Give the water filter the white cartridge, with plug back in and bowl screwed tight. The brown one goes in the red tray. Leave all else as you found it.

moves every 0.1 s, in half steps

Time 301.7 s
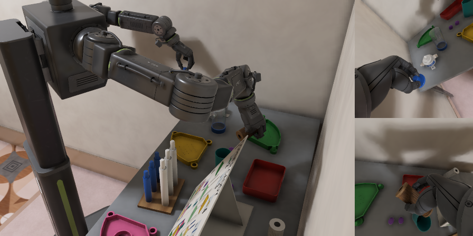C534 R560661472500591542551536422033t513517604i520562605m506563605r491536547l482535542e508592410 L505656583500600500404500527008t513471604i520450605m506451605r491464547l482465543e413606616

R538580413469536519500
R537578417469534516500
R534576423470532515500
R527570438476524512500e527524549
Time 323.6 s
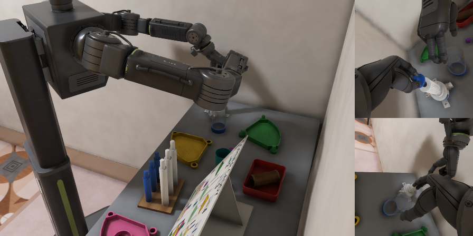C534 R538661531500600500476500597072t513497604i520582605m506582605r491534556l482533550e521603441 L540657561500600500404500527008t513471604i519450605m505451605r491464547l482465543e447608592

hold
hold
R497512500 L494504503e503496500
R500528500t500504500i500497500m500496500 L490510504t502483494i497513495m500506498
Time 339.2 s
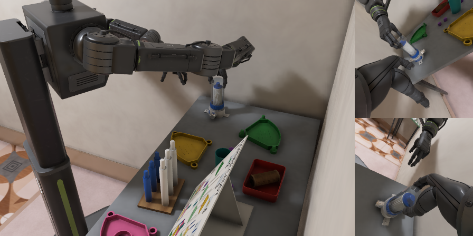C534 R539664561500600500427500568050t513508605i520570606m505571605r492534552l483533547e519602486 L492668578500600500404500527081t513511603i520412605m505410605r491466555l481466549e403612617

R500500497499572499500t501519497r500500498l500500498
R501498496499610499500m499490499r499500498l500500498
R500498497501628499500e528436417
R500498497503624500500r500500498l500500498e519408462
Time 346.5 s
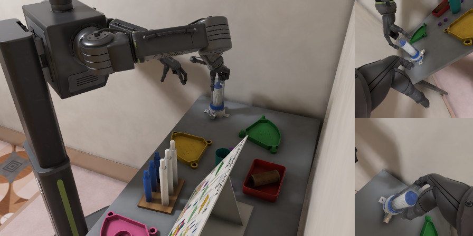C534 R538665560499600497546503589067t513500605i520579605m506579605r492533554l482533549e524581476 L492668578500600500404500527081t513511603i520412605m505410605r491466555l481466549e404611617

R504492501506416497500e506540475
R503494500504416499500e506586469
R501496499503406500500
R501498496503394500500
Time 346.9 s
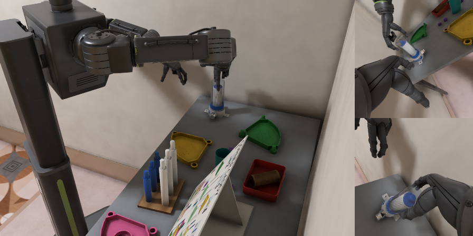C534 R539664561501600498498502600066t512500605i520578605m506579605r492533555l482533550e525590472 L492668578500600500404500527081t513511603i520412605m505410605r491466555l481466549e404611617

R499498496504380501500
R496500499504374501500t500501500i500497500m499498500
R492498500504400501500t500506500i500492500m499492500
R492498500503436503500t500511500i500489500m500488500
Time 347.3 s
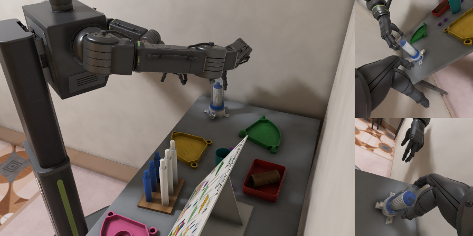C534 R539664561500600500437500577063t513501605i520575605m505576605r492533555l482533550e521602482 L492668578500600500404500527081t513511603i520412605m505410605r491466555l481466549e404611617

R493498498500470500500t500510500i500495500m500495500
Rt500503500i500499500m500495500
Rt500504500i500497500m500497499
Rt500512500i499493500m500493499r500501498l500500498
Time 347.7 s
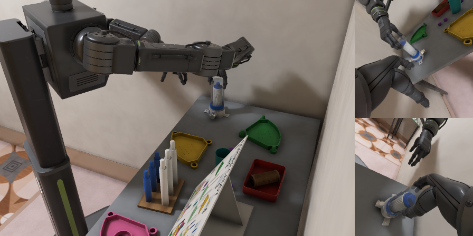C534 R539664561500600500427500568053t513505605i520571605m505571605r492533555l482533550e519603487 L492668578500600500404500527081t513511603i520412605m505410605r491466555l481466549e404611617

Rt501519498i499489499m500490498r500500497l501500498
hold
R500498497500520500500t501520498i499489499m500490498r500500498l501500498e507492485
R500498497500562500500r500500498
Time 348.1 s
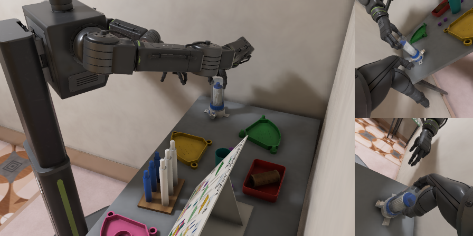C534 R539664561500600500428500570051t513507605i520569605m505570605r492533552l483533548e519603486 L492668578500600500404500527081t513511603i520412605m505410605r491466555l481466549e404611617

R501498496499602499500m500490498r500500498l500500498
R500498494501626499500t500519498r500500498l500500498e531440411
R499498496503626500500
R497498497506612500500m500489498r499500498l500500498e510392493 Le503498500
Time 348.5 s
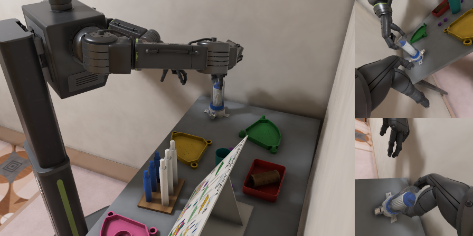C534 R539665561501600498483502599050t514507605i520570605m505570605r492533550l482533545e524594473 L492668578500600500404500527081t513511603i520412605m505410605r491466555l481466549e403611617

R496498496504594501500e501408516
R496498496503584503500e498450513
R494500494500594503500e500506503 Le504502499
R497500494500614500500r500501499l500501499
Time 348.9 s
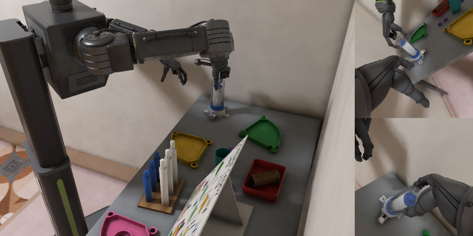C534 R539665561499600499535502594050t512508605i520570605m505571605r491533549l482533544e525584474 L492669578500600500404500527081t513511603i520412605m505410605r491466555l481466549e404611617

R499498496501632499500
R500498497503640497500e485536562
R499498496503642497500e476522587
R497500497499642499500e463496611
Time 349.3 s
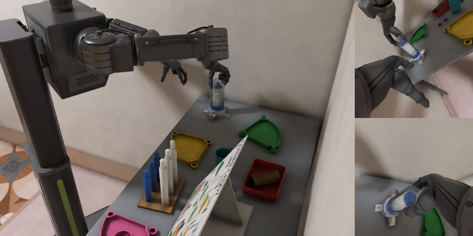C534 R539665561499600500590501543050t513508605i520570605m505571605r492534548l482534543e523589481 L492668578500600500404500527081t513511603i520412605m505410605r491466555l481466549e404611617

R496500496497642500500r500501499l500501500e448476631
R496500496497640500500t500515498i499490499m500490498r500501500e435468637
R496498496499608499500t500507500i500496500m500496500e441478609
R497498497499570499500t499500500i500501500m500501500r500499500l500499500
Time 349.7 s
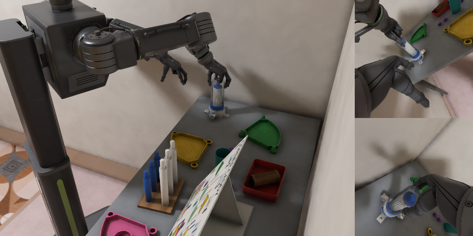C534 R539665561500600500595500468051t513507605i521570605m506570605r492535548l482535543e514585501 L492668578500600500404500527081t513511603i520412605m505410605r491466555l481466549e404611617

Rt500499500i500502500m500502500r500499500
R497498497499510501500t501499500i499502500m500502500
R497498497500468500500t501498500i499502500m500502500
R499498499500422500500t500496500i500505500m500504500r500500501e526470458
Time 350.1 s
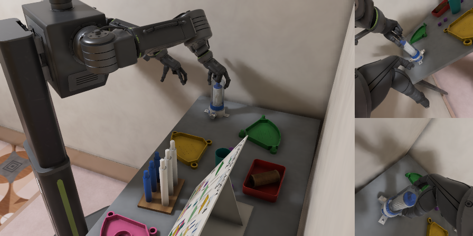C534 R539665561500600500591500459055t513505605i520573605m506573605r492534548l481534543e512585504 L492668578500600500404500527081t513511603i520412605m505410605r491466555l481466549e404611617

R499498496500384500500t500495500i500506500m500506500r500500503l501500501e545474423
R497498494500366500500r500499503l501499504e553492399
R497498494501360501500r500500505
R497498497501360501500e543514386
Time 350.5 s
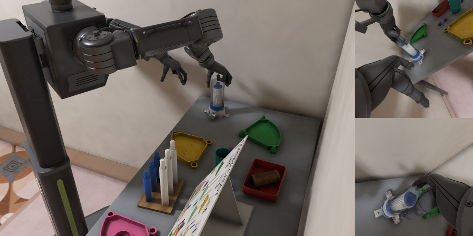C534 R539665561500600499596500527066t513500605i520578605m506579605r492533551l482533546e520581489 L492668578500600500404500527081t513511603i520412605m505410605r491466555l481466549e404611617

R499498499501360501500
R497498497501360501500r500500502l500500501e521508427 Le504498499
R499498496503374500500r500500502l500500501
R501496499504394499500l500500501
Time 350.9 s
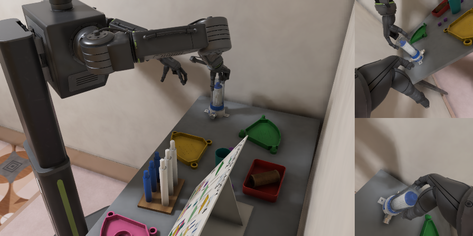C534 R538665561499600497548503588066t513500605i520578605m506579605r492534554l482533548e524582477 L492668578500600500404500527081t513511603i520412605m505410605r491466555l481466549e404611617

R504494501506412497500l500500501e506532477
R504494504504416499500r500500501l500500502
R503496500503408500500
R501496496501396501500
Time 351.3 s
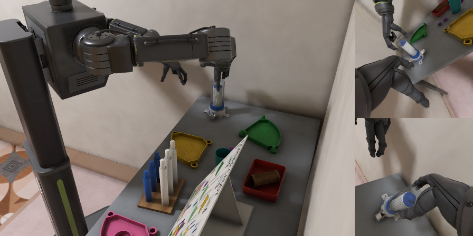C534 R539665561501600498499502600066t513500605i520578605m506579605r492534555l482533550e525590473 L492668578500600500404500527081t513511603i520412605m505410605r491466555l481466549e404611617

R497498494504382501500
R494498497504372501500t500501500i500498500m500498500
R493500498504394501500t500506500i500493500m500493500
R492498500503432503500t500511500i500488500m500488500
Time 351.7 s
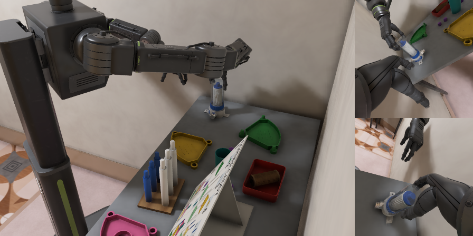C534 R540665561500600499437501578063t513501605i520576605m506577605r492534556l482533550e521602482 L492668578500600500404500527081t513511603i520412605m505410605r491466555l481466549e404611617

R493498498501468501500t500508500i500495500m500493500
Rt500504500m500499500r500500499
Rt500511500i499496500m500498499r500500498l501501498
Rt500518499i499492500m500493499r500500497
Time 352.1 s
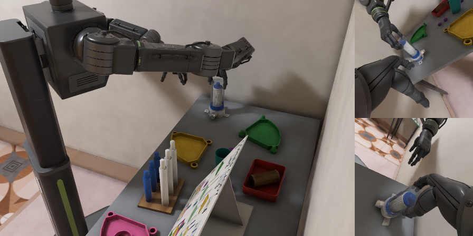C534 R539665561499600500427499569053t513506605i520572605m506572605r492534555l482533550e519603487 L492668578500600500404500527081t513511603i520412605m505410605r491466555l481466549e404611617

Rt501518498
Rt501519497i499489499m500489498r500500498l500500498
R499498499499516499500t501519497r500500498l500500498
R499498499499556499500r500500498e519486442
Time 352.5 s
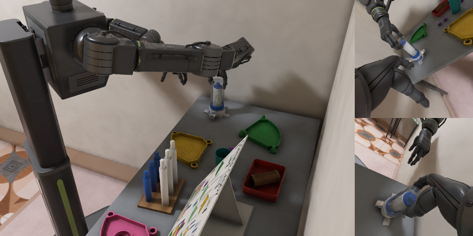C534 R539665561500600500430500572051t513507605i520570605m506570605r492534552l482534547e519603486 L492668578500600500404500527081t513511603i520412605m505410605r491466555l481466549e404611617

R500498497499598499500r500500498l500500498
R500498497501624499500e531444409
R499498499503628500500m499491499r500500498l500500498e524414447
R497498497504612501500
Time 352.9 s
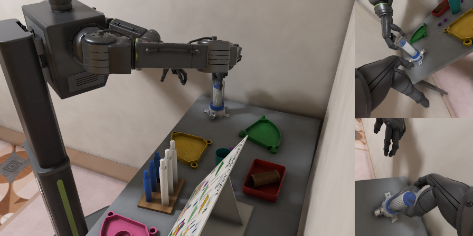C534 R539665561501600498490502599051t513507604i520570605m505570605r492533550l482534545e524595473 L492668578500600500404500527081t513511603i520412605m505410605r491466555l481466549e404611617

R497498497504594501500
R496498496501580501500t500520498r500501498l500501499e495426524
R494500497500586503500e501494504
R497500497501606501500
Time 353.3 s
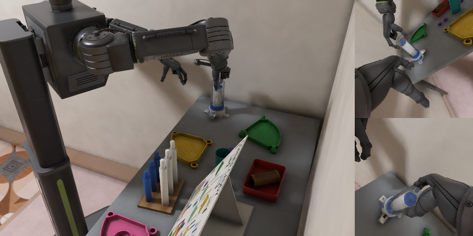C534 R539665561499600498538502592051t511508604i520571605m505571605r492534548l482534544e524582475 L492669578500600500404500527081t513511603i520412605m505410605r491466555l481466549e404611617

R500498497501626499500
R501498499503638497500t504519498m500489498r499501499l500501499e488540548
R500498500501642499500e477524583
R499500499499644499500e466504605
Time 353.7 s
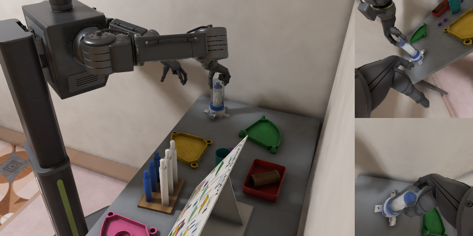C534 R539665561499600500592501540051t513507605i520570605m505570605r491535547l482535543e523589480 L492668578500600500404500527081t513511603i520412605m505410605r491466555l481466549e404611617

R497500497499644499500e452488624
R497500497497642500500e438478635
R496498499499620499500t501510500i500495500m500496500e438482615
R496496499499582499500t499500500i500500501m500500501
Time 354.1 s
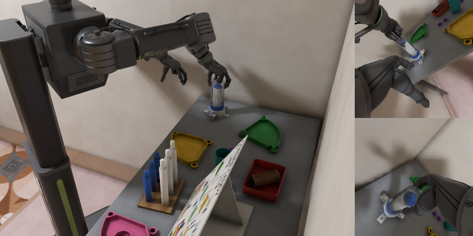C534 R539665561500600501594500466051t512507605i520571605m505571605r491535547l482535543e515586499 L492669578500600500404500527081t513511603i520412605m505410605r491466555l481466549e404611617

R496498499500544500500t500499500i500501500m500501500e471498545 Le504502499
R497498497t501499500i500502500m500501500
R497498497499482501500t501498500i500502499m500502499
R497498497499436501500t501498500i500503500m500502500
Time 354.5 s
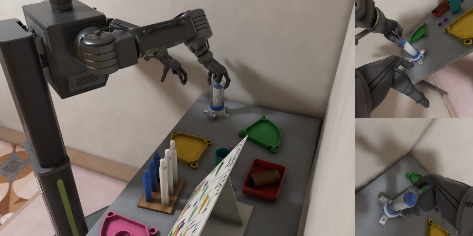C534 R539665561500600500592500461056t512505605i520573605m505573605r491535547l482535543e512585504 L492668578500600500404500527081t513511603i520412605m505410605r491466555l481466549e404611617

R497500497499394501500t500494500i500506500m500507500r500500501l500499503
R497500494500372500500t500495500m500505500r500499505e551486406
R497498494500364500500t500497500l500499503e552500392
R499496496503362500500l501499504
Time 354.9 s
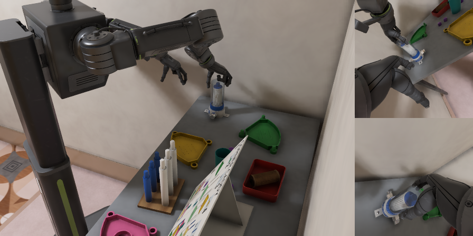C534 R539665561500600499595500530066t512500605i520578605m505579605r491534551l481534546e519581491 L492668578500600500404500527081t513511603i520412605m505410605r491466555l481466549e404611617

R497498497503360500500e534508400
R497498497501360501500r500500502l500500502e524508418
R497498497501370501500l500500501e514502445
R500496497503390500500r500500502l500500501
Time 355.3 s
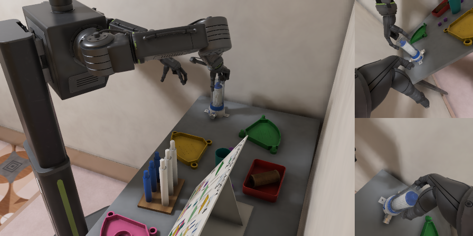C534 R538666561499600497546503589066t512500605i520578605m505579605r491534553l482534548e524582477 L492668578500600500404500527081t513511603i520412605m505410605r491466555l481466549e404611617

R504494501504410499500r500500502e505518482
R506494503506420497500
R503496500503414500500
R501498496503402500500r500500501
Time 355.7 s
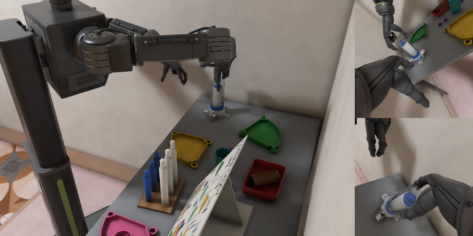C534 R539665561501600498499502600066t512500605i520578605m505579605r491534555l482534549e525588473 L492668578500600500404500527081t513511603i520412605m505410605r491466555l481466549e404611617

R499498496501388501500
R497498497503376503500
R494498500504384501500t500504500i500495500m500495500l501499501
R492498500504416501500t500509500i500489500m500489500
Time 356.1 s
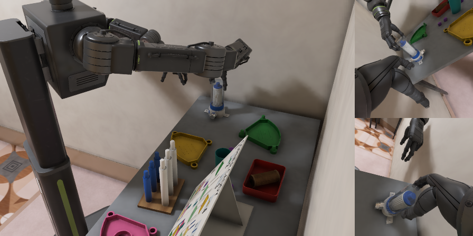C534 R540665561500600499438501579062t512502605i520576605m505576605r491534555l482533550e521601481 L492668578500600500404500527081t513511603i520412605m505410605r491466555l481466549e404611617

R493498498503454500500t500511500i500489500m500489500
Ri500495500m500495500
R497498497500494500500t500501500i500499500m501500500
R499498496t500509500i499496500m500496500r500500498l500500499
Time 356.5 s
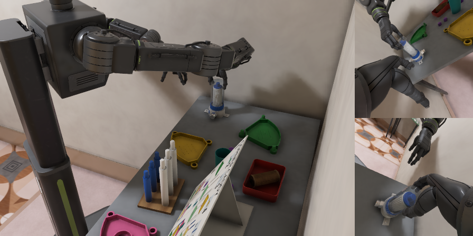C534 R539665561500600500428500570053t513506605i520571605m505571605r491534556l482533550e519603487 L492668578500600500404500527081t513511603i520412605m505410605r491466555l481466549e404611617

Rt501516499i499491500m500492499l500500498
Rt501520498i499489499m500490498r500500497
R497498497499504499500t501523497i499488499m500489498l501500498
R499498496499540499500t503538490i499480497m500482495r500500498l501500498e518490458
R499498496499582499500t505548482i498474494m500476492r500500498
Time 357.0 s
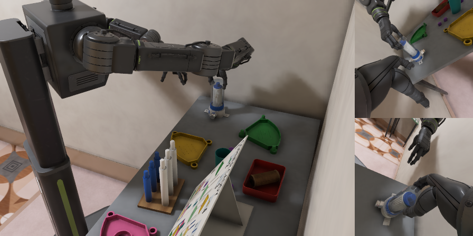C534 R539665561500600499432501573050t512508605i520570605m505570605r492534553l483533547e520602485 L492669578500600500404500527081t513511603i520412605m505410605r491466555l481466549e404611617

R499498496501614499500t506549482r500500498l500500498e534456406
R497498497501626499500t506549480i497471493m499473491r500500498l500500498
R496498499503616500500r500500498e516400479
R494498497504600501500r500500498l500500498e505400509
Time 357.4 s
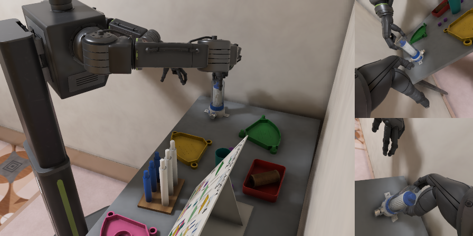C534 R539665561501600498492502600049t512508605i520570605m505569605r492534550l482533545e524592473 L492668578500600500404500527081t513511603i520412605m505410605r491466555l481466549e404611617

R494498497503586503500e498424518
R492500497500586503500e498480507 Le504500499
R494500497500602503500m500474491r500501499l500501499e500524503 Le503498500
R496498499501622499500
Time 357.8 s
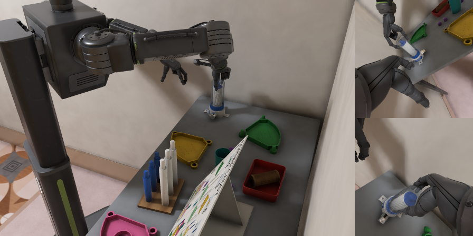C534 R539665561499600498542502591048t511509605i520570605m504570605r492534549l482533544e525585474 L492669578500600500404500527081t513511603i520412605m505410605r491466555l481466549e404611617

R499498499503634497500
R497498500501640499500e480528575
R497498500500640500500t507549480r500501499l500501499e470510601
R496500499499636499500e458486618
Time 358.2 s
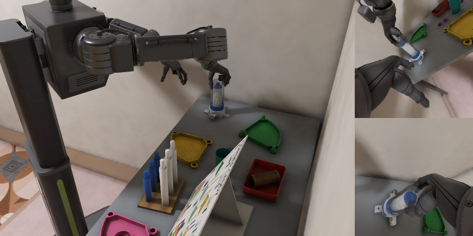C534 R539665561499600501593501536048t510508604i521569605m505569605r492535548l482534543e522590483 L492668578500600500404500527081t513511603i520412605m505410605r491466555l481466549e404611617

R496498499499618499500e454478614
R497498497497600500500e453478598
R496498496499588501500t514549480r500501499e452484588 Le503500500
R496498493499578501500t520549480m498471490e456494573
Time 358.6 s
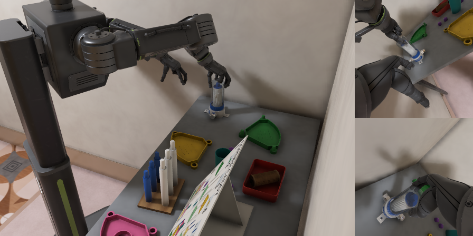C534 R539666562501600501597499477046t497511602i523567605m508571605r492535547l482535542e515585499 L492669578500600500404500527081t513511603i520412605m505410605r491466555l481466549e404611617

R495496491499556501500t526548481
Rt530547480m496470489
Ri492474492
hold
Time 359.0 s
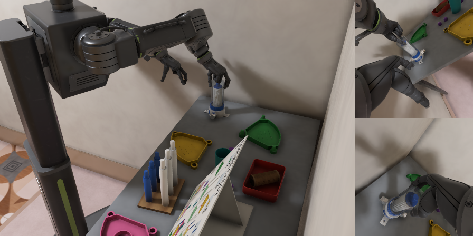C534 R539665562502600501591499458044t496512602i526566605m506571605r492536547l482535542e512585504 L492669578500600500404500527081t513511603i520412605m505410605r491466555l481466549e404610617

Rt529547480i491473491
Rt526545483m498472490
Rt514521498i495489498m499486497
Rt500499500i500501500m501500500
Rm500501500
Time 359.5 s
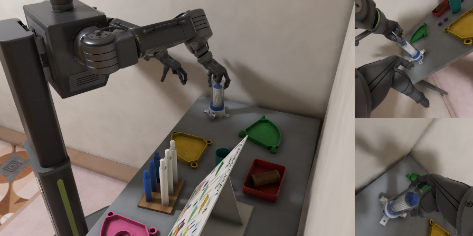C534 R539665562502600501590499457046t495511602i528567605m506572605r492536547l482535542e512585504 L492669578500600500404500527081t513511603i520412605m505410605r491466555l481466549e404610617

Rt501498500i499502500m500502500
Rt501499500i499501500m499502500
Rt500497499i500503500m500504500
Rt508490501i496507500m500508500r500499503l501498502
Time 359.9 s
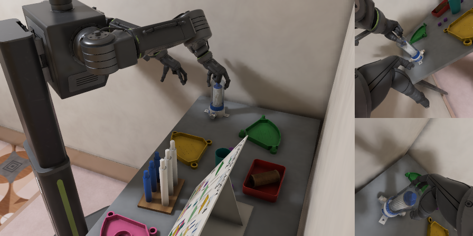C534 R539665561500600500589500455052t496509601i528571605m506575605r492536547l482535542e511585505 L492668578500600500404500527081t513511603i520412605m505410605r491466555l481466549e404610617

Rt512488502i496513500m500513500l500498504
Rt513491503i494510500m500509500r500498506l500499503
Rt509498502i495503500m499503500r500499503l500500505
R500486497t506498501i497501500m499502500
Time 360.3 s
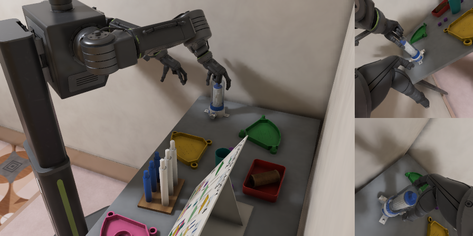C534 R539665561500600500589500455072t509499604i521581605m505585606r492534552l482533547e511585505 L492668578500600500404500527081t513511603i520412605m505410605r491466555l481466549e404610617

R500468497m500501500r500500502e499476501
R497440494500496500500m500499500e502448493
R493418487500492500500i499500500m500497500l500500501e505428485
R485398473500482500500t501500500m500496500r500500502e505394465
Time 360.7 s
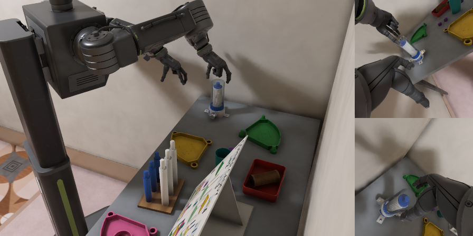C534 R538655561500600500590500457074t512497604i520582605m505584606r492534554l482533549e512578504 L492668578500600500404500527081t513511603i520412605m505410605r491466555l481466549e404610617

R478386454500470500500e508380442
R473382440500460500500e507374421
R470384437499456501500e497376414
R474402444499462501500e490398426
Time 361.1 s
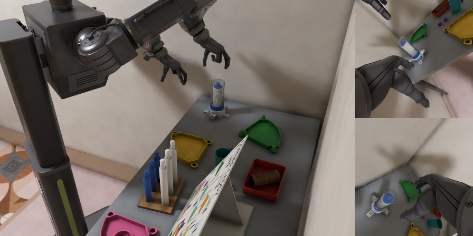C534 R534636552501600501597499478072t513497604i520582605m505582606r492534555l482533550e513557492 L492668578500600500404500527081t513511603i520412605m505410605r491466555l481466549e404610617

R478424457499472501500e488426442
R486454474499482501500
R493476487
R497492494
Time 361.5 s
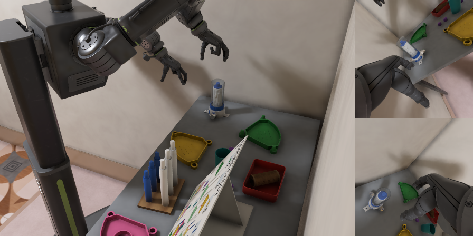C534 R532629548500600500599500488072t513497604i520582605m505582606r492534555l482533550e511548484 L492668578500600500404500527081t513511603i520412605m505410605r491466555l481466549e404610617

hold
hold
hold
hold
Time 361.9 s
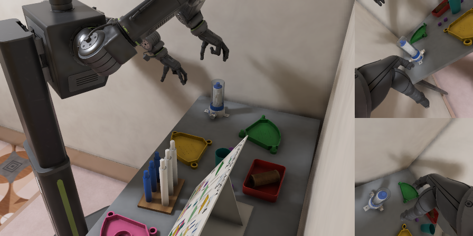C534 R532629548500600500599500488072t513497604i520582605m505582606r492534555l482533550e511547484 L492668578500600500404500527081t513511603i520412605m505410605r491466555l481466549e404610617

hold
hold
hold
hold
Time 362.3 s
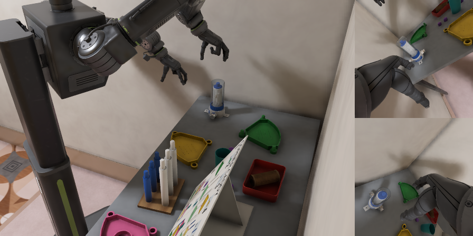C534 R532629548500600500599500488072t513497604i520582605m505582606r492534555l482533550e511547484 L492668578500600500404500527081t513511603i520412605m505410605r491466555l481466549e404610617

done
